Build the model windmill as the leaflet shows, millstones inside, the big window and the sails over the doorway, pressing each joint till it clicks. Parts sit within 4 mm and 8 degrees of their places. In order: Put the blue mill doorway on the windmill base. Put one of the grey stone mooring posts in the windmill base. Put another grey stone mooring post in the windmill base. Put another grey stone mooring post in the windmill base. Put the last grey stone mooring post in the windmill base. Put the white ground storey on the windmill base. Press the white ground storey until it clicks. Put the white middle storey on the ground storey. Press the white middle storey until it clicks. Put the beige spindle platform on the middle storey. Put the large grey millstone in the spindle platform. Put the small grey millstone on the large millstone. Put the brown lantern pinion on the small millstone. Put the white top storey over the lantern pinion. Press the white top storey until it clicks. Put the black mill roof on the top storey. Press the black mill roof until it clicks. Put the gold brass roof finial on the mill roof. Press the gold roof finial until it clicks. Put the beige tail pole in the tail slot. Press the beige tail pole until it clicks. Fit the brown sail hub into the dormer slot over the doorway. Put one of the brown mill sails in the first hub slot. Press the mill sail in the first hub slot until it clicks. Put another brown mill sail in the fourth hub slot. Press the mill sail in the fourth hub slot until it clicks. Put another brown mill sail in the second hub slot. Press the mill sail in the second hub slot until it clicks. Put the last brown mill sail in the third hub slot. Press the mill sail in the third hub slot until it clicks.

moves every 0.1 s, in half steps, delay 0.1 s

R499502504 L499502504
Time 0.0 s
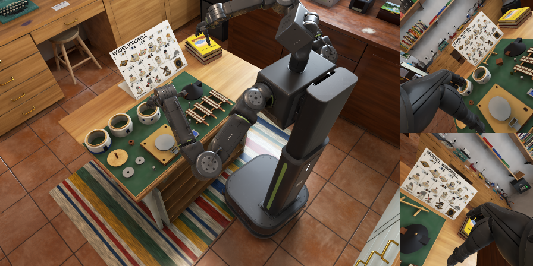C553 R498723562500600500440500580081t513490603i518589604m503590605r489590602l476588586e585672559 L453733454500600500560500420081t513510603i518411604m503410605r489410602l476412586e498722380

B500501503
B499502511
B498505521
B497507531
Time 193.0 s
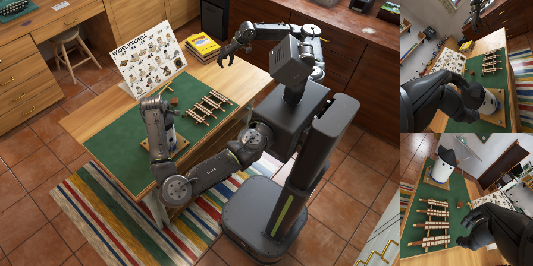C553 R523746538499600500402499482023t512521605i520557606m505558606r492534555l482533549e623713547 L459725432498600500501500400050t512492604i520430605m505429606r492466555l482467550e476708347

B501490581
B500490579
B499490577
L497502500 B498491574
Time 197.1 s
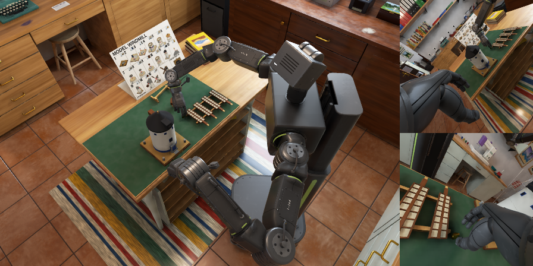C553 R469795506500600500529500404027t513520605i520560605m505560606r492534555l482533549e522719537 L480724369498600499557500418050t512492604i520430605m505429606r492466555l482467550e543708307

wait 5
R496504505
R495506506
hold
hold
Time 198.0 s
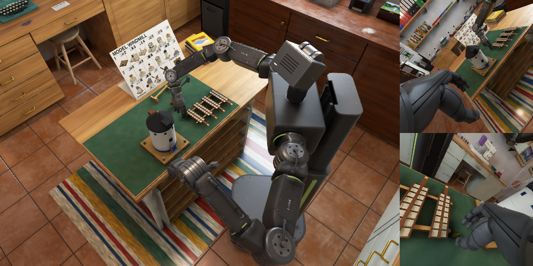C553 R468795506500600499529500404027t513520605i520560605m505560606r492534555l482533549e522719536 L480724369498600499557500418050t512492605i520430605m505429606r492466555l482467550e543708307

hold
R498520503
R496538502t500504499i500498500m500496499
R496548502t500506499i500496500m500494499
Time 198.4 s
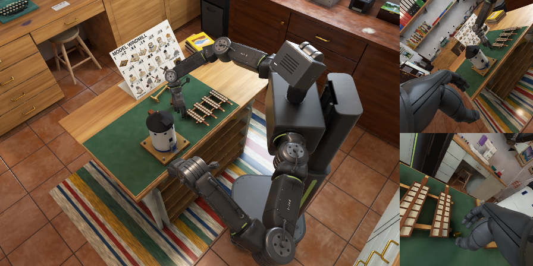C553 R468797507500600499529499404027t513520605i520560605m505559606r492534555l482533549e522720536 L480724369498600499557500418050t512492605i520430605m505429606r492466555l482467550e543708307

R496548502t500506500
R496534502i500496500m500495500
R496520502502500501500t500503500i500496500m500496500
Rt500504500i500496500m500496500
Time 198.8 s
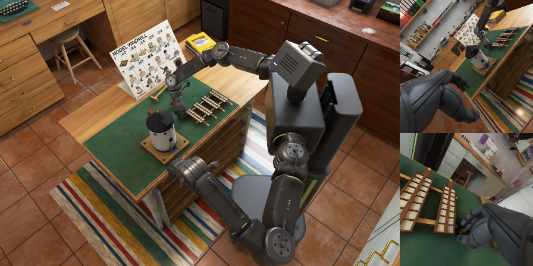C553 R468803506500600499529499404015t513526605i520555605m505553605r492534555l482533549e521725534 L480724369498600499557500418050t512492604i520430605m505429606r492466555l482467550e543708307

Rt500504500i500496500m500496500
Rt500504500i500496500m500496500
Rt499499500i500496500m500501500
Ri500495500m500501500
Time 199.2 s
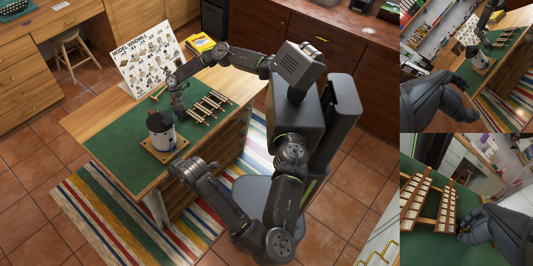C553 R468803506499600500529500404009t513528605i520550605m505549606r492534555l482533549e521725534 L480724369498600499557500418050t512492604i520430605m505429606r492466555l482467550e543708307

Rt500504499i499500500m500498499
Rt501509498i499500500m500496499r500500498l500500499
Rt501507498i499500499l500500498
Rt500505499i499497499r500500497
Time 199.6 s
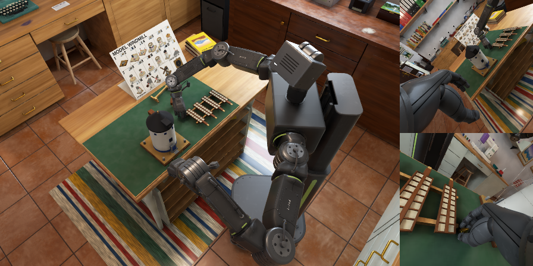C553 R468803506499600500529500404008t513530605i520550606m505550605r492534555l482533549e521725534 L480724369498600499557500418050t512492604i520430605m505429606r492466555l482467550e543708307

Rl500500498
R498490503r500500498
R498464503i500498499
R494434498500506500500
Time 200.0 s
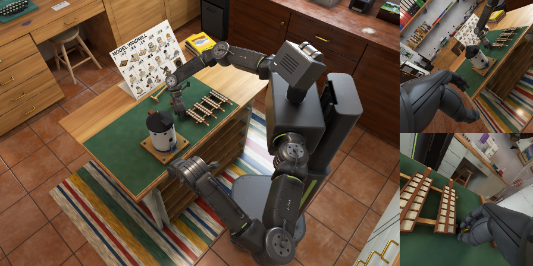C553 R468802506500600500529500404007t513529605i519549605m505549605r492534552l482533547e521725534 L480724369499600499557500418050t512492605i520430605m505429606r492466555l482467550e543708307

R491410485502520501500e521432535
R487396472502530501500e530430537
R482390455502532501500e526436528
R476388443502530501500t499505498m500496498r500501499l500500499e514440514
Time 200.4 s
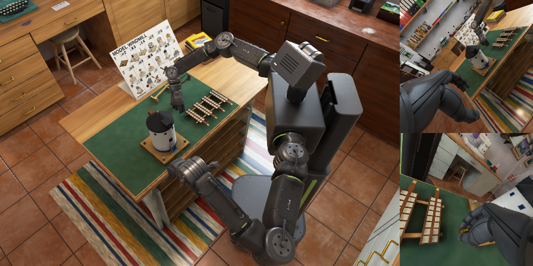C553 R467786503499600502518502402007t513529605i520549605m505549605r492534552l482533547e525716539 L480724369499600499557500418050t512492605i520430605m505429606r492466555l482467550e543708307

R473388435502526501500t499506498e503436500
R472390429500524500500r500501498l500501499e496432489
R472394426500522500500
R470396425500520500500
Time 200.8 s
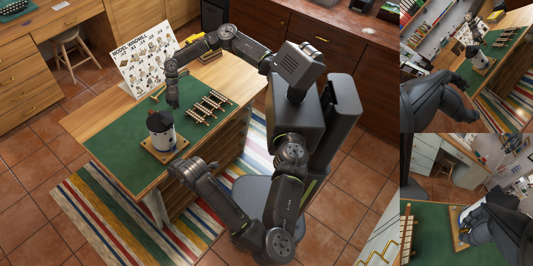C553 R463767492498600503502503400007t512529604i520549605m505549605r492535550l482534545e526706540 L480724369499600499557500418050t512492604i520430605m505429606r492466555l482467550e543708307

R467398423499518502500
R464400420497518500500e477438456
R464402417497516500500
R459408416497518500500
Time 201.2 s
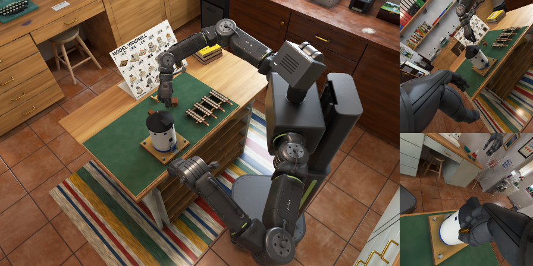C553 R457748478498600503490503401007t512529604i520549605m505549605r492535550l482534545e523696535 L480724369498600499557500418050t512492604i520430605m505429606r492466555l482467550e543708307

R453416414496518499500
R452444426496518499500
R456480447494514498500e471482444
R467508471496510499500
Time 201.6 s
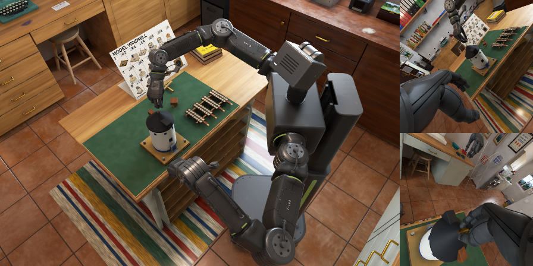C553 R451736465499600502481502402007t512529604i520549605m505549605r492535550l482534545e517689524 L480724369498600499557500418050t512492604i520430605m505429606r492466555l482467550e543708307

hold
hold
hold
hold
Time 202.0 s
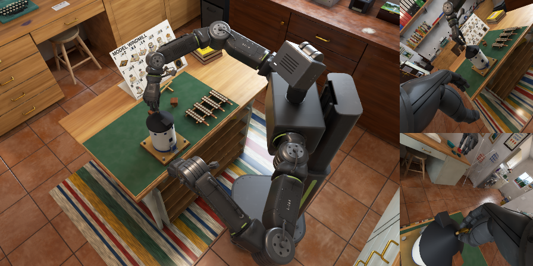C553 R447736461500600500477500403007t512529604i520549605m505549605r492535550l482534545e514689520 L480724369498600499557500418050t512492605i520430605m505429606r492466555l482467550e543707307

R496504502
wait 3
R499508502
R498512499500500503500
R498516499
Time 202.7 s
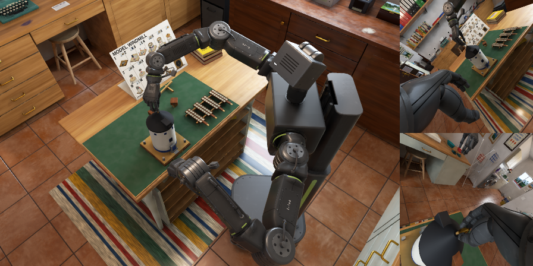C553 R447737461499600500477500403007t512529604i520549605m505549605r492535550l482534545e514690520 L480724369498600499557500418050t512492604i520430605m505429606r492466555l482467550e543707307

R498516499
R499518502
R498520503
R498516503
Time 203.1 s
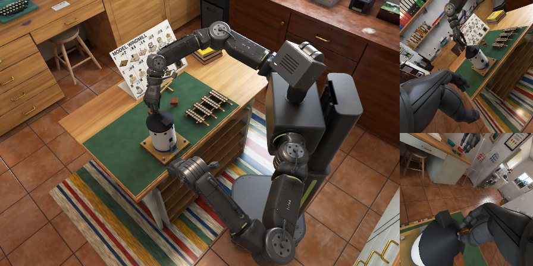C553 R447738460498600500477500403007t512529604i520549605m505549605r492535550l482534545e514690521 L480724369498600499557500418050t512492604i520430605m505429606r492466555l482467550e543707307

hold
hold
hold
hold
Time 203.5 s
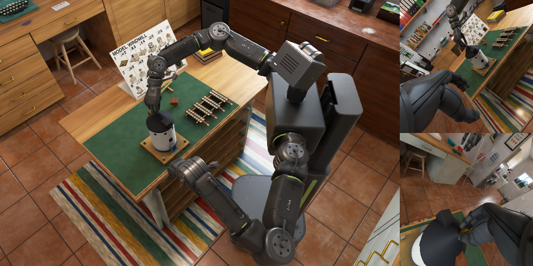C553 R447740460498600500477500403007t512529604i520549605m505549605r492535550l482534545e514691521 L480724369498600499557500418050t512492605i520430605m505429606r492466555l482467550e543707307

hold
hold
Rt500503499i500499500m500498499
Rt500499500i500499500m500499500
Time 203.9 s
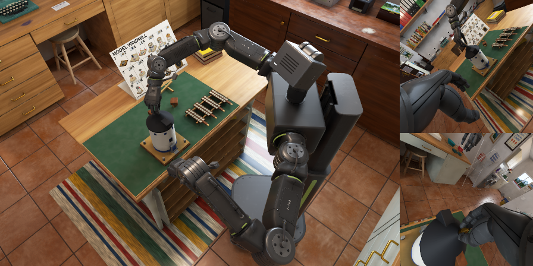C553 R447740460498600500477500403007t512529604i520549605m505549605r492535550l482534545e514691521 L480724369498600499557500418050t512492604i520430605m505429606r492466555l482467550e543707307

Ri500501500m500501500
R496500502t500499500i500502500m500502500
R496486502t500498500i500503500m500503500
R496470502t500497500i500503500m500503500
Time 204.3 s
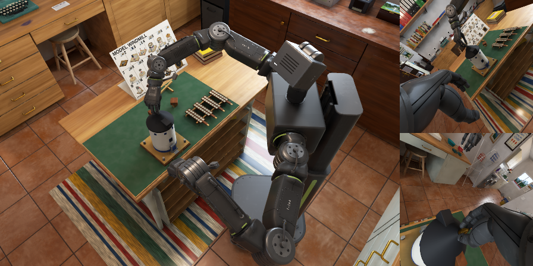C553 R447740460498600500477500403010t512527605i520550605m505550605r492535550l482534545e514691521 L480724369498600499557500418050t512492604i520430605m505429606r492466555l482467550e543707307

R498460503t500494500i500506500m500506500r500500502l500500501
R498462503r500499504l501499502
R498476503t501497500l500499503
Rr500499503l500499503
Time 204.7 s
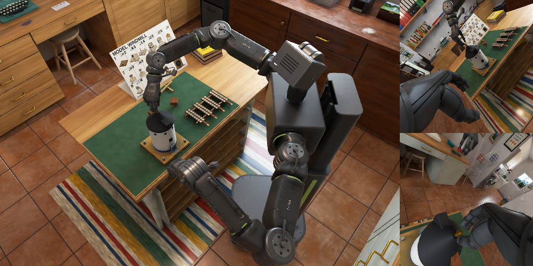C553 R447734460498600500477500403021t512522605i520555605m505556605r492535552l482534546e514689521 L480724369498600499557500418050t512492604i520430605m505429606r492466555l482467550e543707307

Rl500499502
Rr500500502l500500501
Rl501500501
Rr500500501
hold
Ri500501500
Rt512505500i501510501m500504501r500500501
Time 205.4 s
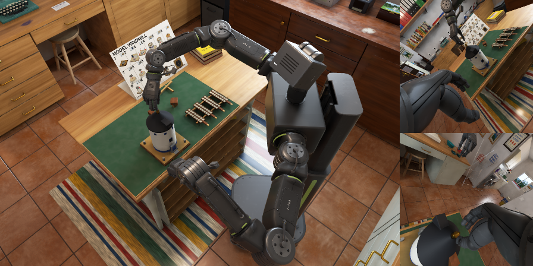C553 R447733460498600500477500403023t513521605i520557605m505557605r492534556l483533550e514688521 L480724369498600499557500418050t512492604i520430605m505429606r492466555l482467550e543707307

Rt533520493i502530498m500522504r499500514l500498504
Rt542537480i502549487m500548497r496522540l497505524
Rt530548468i501548479m498558485r494566538l490534537
Rt502549462m498547477r494582513l481564520
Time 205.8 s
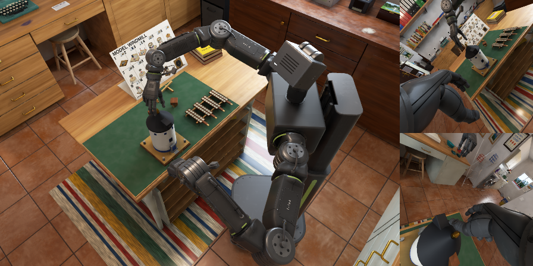C553 R447733460498600500477500403035t553546594i522596600m506593608r490542586l485534566e514688521 L480724369498600499557500418050t512492604i520430605m505429606r492466555l482467550e543707307

Rt491532475i500515488r497564487l486563497
Rt491514490i500504496m500507494r500521489l494532491
Rt496501501i497492508m500493506r501504497l499510493
Rt497489508i492467521m499461519r501483509l500495504
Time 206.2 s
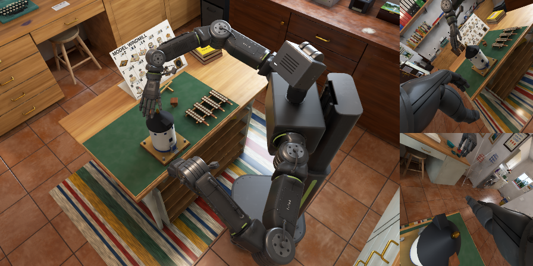C553 R447733460498600500477500403024t550585563i522618585m504627588r486615588l465597577e514688521 L480724369498600499557500418050t512492605i520430605m505429606r492466555l482467550e543707307

Rt491477510i493441522m500425503r503442508l506468511
Rt482467506i496435511m501423471r505422479l514440495
Rt474462498i499458501m502452457r505441459l514445473
Rr503477462l505468466
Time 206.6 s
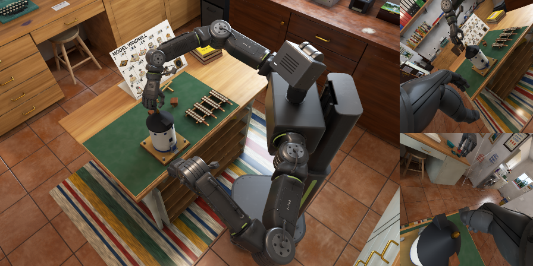C553 R447733460498600500477500403000t535559574i514554608m504543583r490543585l477550583e514688521 L480724369498600499557500418050t512492604i520430605m505429606r492466555l482467550e543707307

Rt488485496i500495499l504493479
Rt494495498i500498499r500500494l503500491
Rt497499498i500498499m500500499l501500495
R496506502t498499498i500498499l501500497
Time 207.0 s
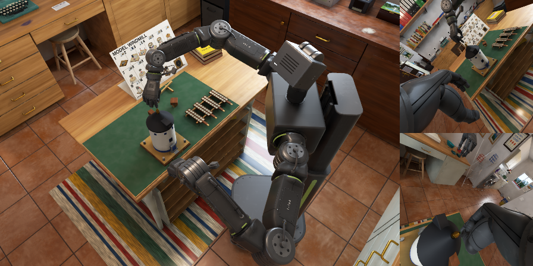C553 R447733460498600500477500403000t519538570i514542605m505536563r492534556l481533552e514688521 L480724369498600499557500418050t512492605i520430605m505429606r492466555l482467550e543707307

R496510502t499499498i500498499
R496514502i500497499
R496516502
R496518502i500499500
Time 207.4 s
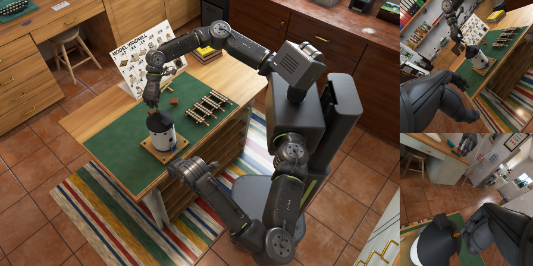C553 R447734460498600500477500403000t518537568i515539604m505537563r491534556l481532550e514689520 L480724369498600499557500418050t512492605i520430605m505429606r492466555l482467550e543707307

R497522500e499496494
R497526500e499496494
R497530500
R495528503500500500500i499505502
